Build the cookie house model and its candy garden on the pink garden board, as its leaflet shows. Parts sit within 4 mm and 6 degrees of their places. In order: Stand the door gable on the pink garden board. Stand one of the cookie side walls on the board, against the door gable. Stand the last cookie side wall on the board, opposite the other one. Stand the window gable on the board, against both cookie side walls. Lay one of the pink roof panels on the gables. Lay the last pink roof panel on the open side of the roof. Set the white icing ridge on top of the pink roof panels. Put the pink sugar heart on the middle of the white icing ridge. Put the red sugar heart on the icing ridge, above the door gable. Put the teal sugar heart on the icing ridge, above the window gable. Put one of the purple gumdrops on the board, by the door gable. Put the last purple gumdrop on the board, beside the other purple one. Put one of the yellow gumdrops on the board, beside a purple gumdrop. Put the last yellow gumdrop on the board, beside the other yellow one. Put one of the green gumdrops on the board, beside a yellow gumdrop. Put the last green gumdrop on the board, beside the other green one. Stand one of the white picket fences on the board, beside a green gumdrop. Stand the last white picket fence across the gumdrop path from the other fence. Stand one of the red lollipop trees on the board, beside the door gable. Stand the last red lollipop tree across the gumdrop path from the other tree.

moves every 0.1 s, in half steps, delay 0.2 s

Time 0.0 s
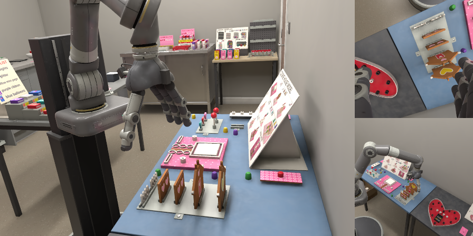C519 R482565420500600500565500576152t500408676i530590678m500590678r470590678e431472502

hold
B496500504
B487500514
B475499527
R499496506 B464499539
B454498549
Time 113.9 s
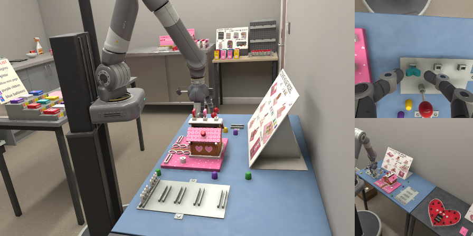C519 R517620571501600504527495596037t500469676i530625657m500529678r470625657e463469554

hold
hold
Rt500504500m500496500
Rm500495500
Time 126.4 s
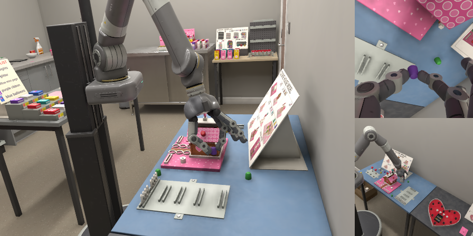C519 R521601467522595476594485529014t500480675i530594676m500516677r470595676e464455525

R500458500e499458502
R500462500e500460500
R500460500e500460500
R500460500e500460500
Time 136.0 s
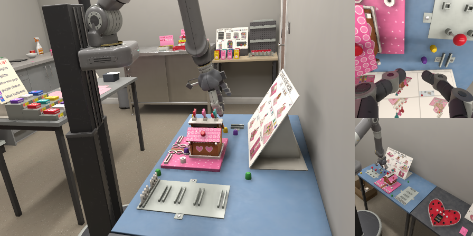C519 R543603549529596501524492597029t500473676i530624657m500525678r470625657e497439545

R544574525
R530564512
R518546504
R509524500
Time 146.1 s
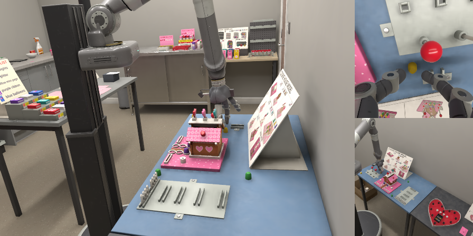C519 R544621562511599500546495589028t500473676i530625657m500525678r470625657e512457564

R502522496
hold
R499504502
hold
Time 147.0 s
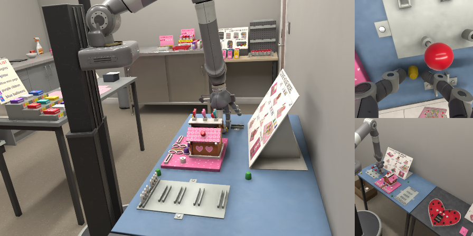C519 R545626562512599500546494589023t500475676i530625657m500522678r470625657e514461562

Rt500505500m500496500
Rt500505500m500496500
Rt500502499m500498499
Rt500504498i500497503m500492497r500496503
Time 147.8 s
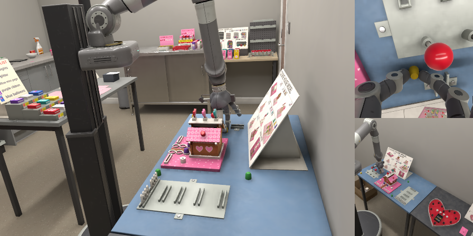C519 R545626562512599500546494589014t500481676i530620661m500518678r470620661e514461562

R496456498t500509497i500492506m500486495r500492505
R487432494502498501500i500492505r500492505
R476420489i500492505r500492505
R458424480500496500500i500494504r500492505
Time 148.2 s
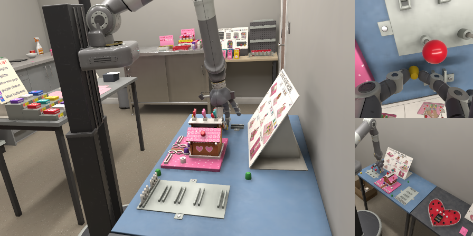C519 R544619562512599500545494589014t500481676i530611668m500518678r470610668e510453562

R440440472499492502500i500493504r500492504
R424464464499490502500i500495503r500492504
R413484459499490502500i500498501r500493504
R408498457502490501500i500498501
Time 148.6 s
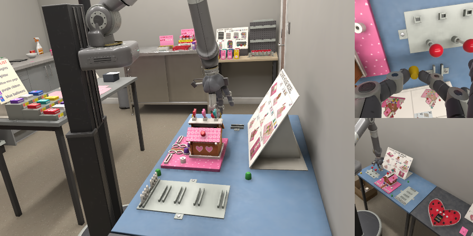C519 R531604556512599501540494591014t500481676i530602674m500518678r470599674e500439556

R411508454500490500500
R412516448500490500500e483508428
R418520444499488502500e482514416
R429524436499486502500e482522416
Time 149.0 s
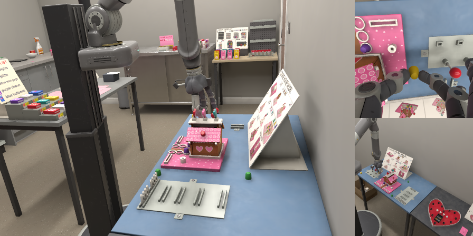C519 R514604547512599502534494594014t500481676i530600674m500518678r470595676e495438542

R439530427502484501500e480528416
R453536421502482501500e477536412
R466538413500480500500e472538414
R471534416500480500500e466534422
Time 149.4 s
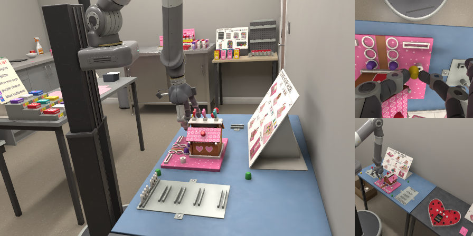C519 R498610532511599504522494597014t500481676i530600674m500518678r470595677e490444522

R476528425499482502500e464528435
R482524445497488501500e472524452
R489520466498492499500e484522468
R497512483e497512488
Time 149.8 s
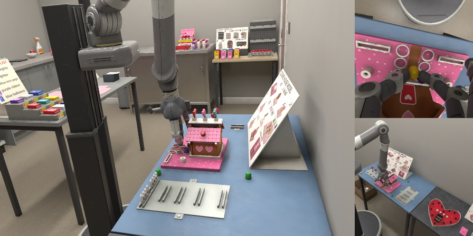C519 R492618513510599505507494600014t500481676i530600675m500518678r470595677e482451507

Re503504499
hold
hold
hold
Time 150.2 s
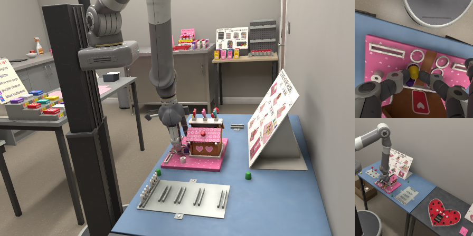C519 R492620511511599505505494600014t500481676i530600675m500518678r470595677e482453505

hold
R502502501499500497500
R502508501
R500510500500500500500
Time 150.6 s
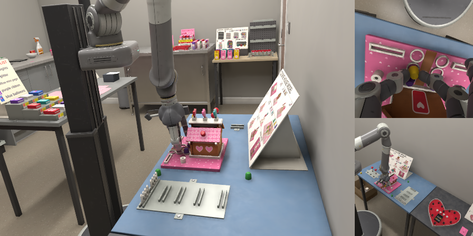C519 R492620511512599504505495600014t500481676i530600675m500518678r470595677e482453505

R501510498
R500510500
hold
R500502500
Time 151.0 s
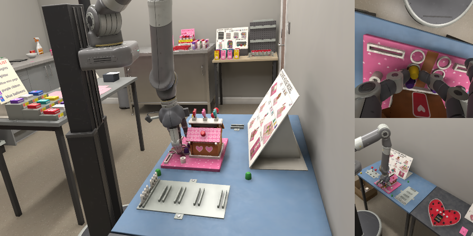C519 R492623511511599505505495600014t500481676i530600675m500518678r470595677e484455505

hold
hold
Rt500507498i500499500m500489496
Rt500502499m500496499
Rt500499500i500501500m500501500
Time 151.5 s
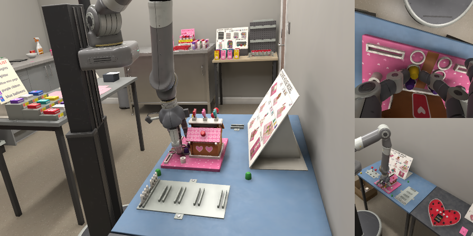C519 R492623511511599505505495600014t500481676i530599675m500518678r470595677e484455505

Rt500498500i500501500m500502500
Rt500497500m500503500
Rt500496500m500504500
Rt500494500i500512493m500505500r500515492
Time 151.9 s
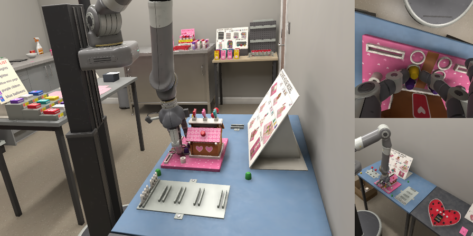C519 R492623511511599505505495600018t500479676i530600675m500520678r470595677e484455505

Ri500514491r500518490
Rt500497500i500512492m500502500r500517490
Ri500513490r500514490
Ri500514489r500512490
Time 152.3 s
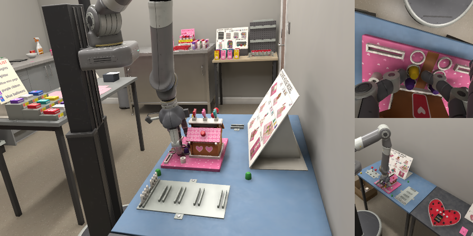C519 R492623511511599505505495600028t500474676i530611668m500525678r470609669e484455505

Rr500510492
Ri500505496
Ri500502498
Ri500501499
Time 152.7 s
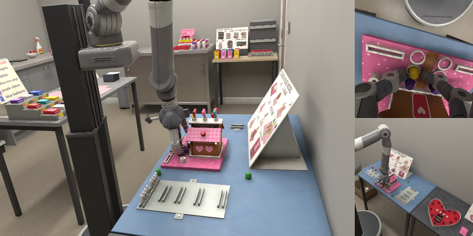C519 R492623511511599505505495600028t500473676i530623659m500525678r470623658e484455505

R499496502i500502498
R498482504
R499466513i500503497
R505462537
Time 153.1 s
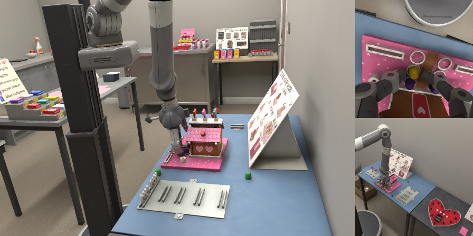C519 R492621511511599505505495600028t500473676i530622659m500525678r470624657e483454505

R511466567
R516474589i500504496
R518482599
R518488603
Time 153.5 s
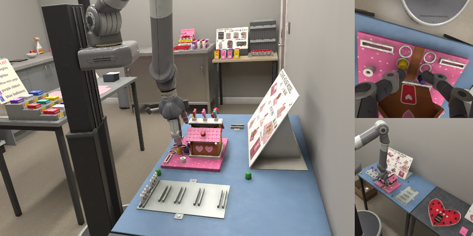C519 R493614522512599504505495600028t500473676i530622659m500525678r470624657e488446517

R520492604
R520498604
R520502604
R518506603e535508591
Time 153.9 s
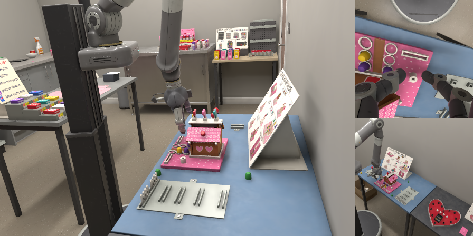C519 R498612545511599504505495600028t500473676i530622659m500525678r470624657e500445539

R518510603e528512591
R518512603
R518512603
R517510605
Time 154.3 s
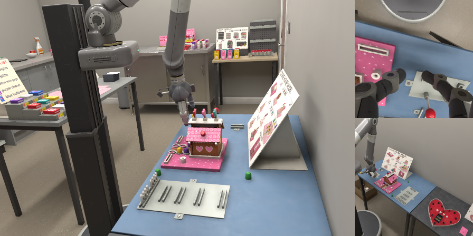C519 R502614571511599504506495600028t500473676i530622659m500525678r470624657e506447561

R517510605
R518508603
R516510602
R514512597
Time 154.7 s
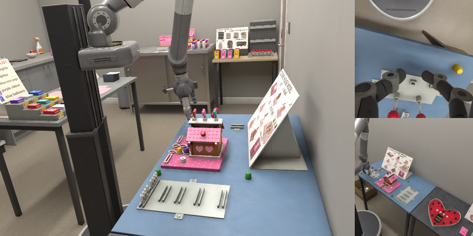C519 R506616591511599504505495600028t500473676i530622659m500525678r470624657e506449584

R513512586
R512512563502500501500
R508514539
R505510518
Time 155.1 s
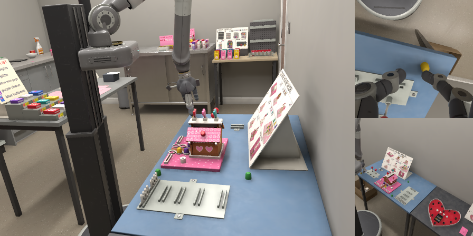C519 R509619612511599504505495600028t500473676i530622659m500525678r470624657e502452602

R502502505500500500500
hold
hold
hold
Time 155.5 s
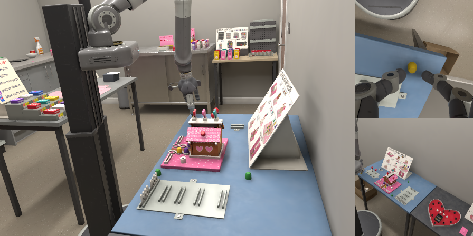C519 R510620616511599504506495600028t500473676i530622659m500525678r470624657e502453605

hold
R501514498e513514491
R502526496
R504528495
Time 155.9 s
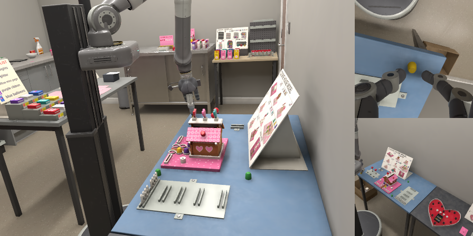C519 R510621616511599504506495600028t500473676i530622659m500525678r470624657e503454604

R503522499
R500512500
hold
hold
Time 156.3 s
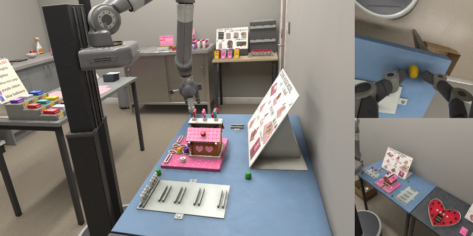C519 R510626615511599504506495600028t500473676i530622659m500525678r470624657e506459604

hold
Rt500505500i500503498m500495500
hold
R500500500t500505500
Rt500505500m500495500
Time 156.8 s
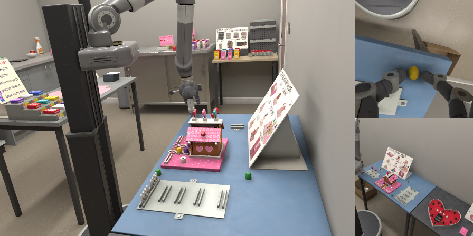C519 R510626615511599505506495600022t500476676i530623658m500522678r470624657e506459603

Rt500505500m500495500
Rt500505500
Rt500503499i500499501m500496498
Rt500506497i500494505m500490496r500496503
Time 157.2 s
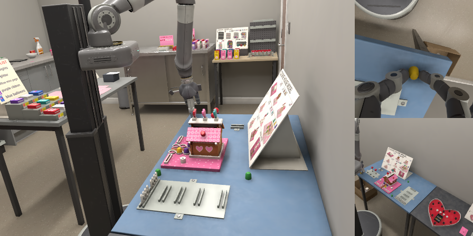C519 R510626615511599505506495600016t500480677i530625657m500519679r470624657e506459603

Rt500509496i500493506m500485494r500492507
Ri500492506r500492506
R499494497t500509496i500492506m500485494r500492506
R499482493i500492506r500492506
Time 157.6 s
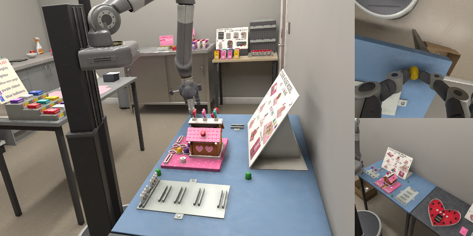C519 R510626615511599505506495600014t500481676i530618662m500518678r470618663e506459603

R497476474500504500500t500509497i500492505r500492505
R491480445500508500500i500492505r500492505
R488484422500510500500i500492505r500492505
R488488408500512500500i500492505r500492505
